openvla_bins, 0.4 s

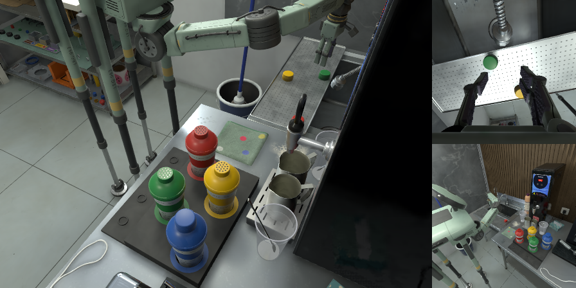R 418 -334 1236, -1 68 73, -65 55 -52, 63. Base. Camera 1578, 0 -68 -73

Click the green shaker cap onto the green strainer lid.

144 135 165 127 133 134 133 128 128 128
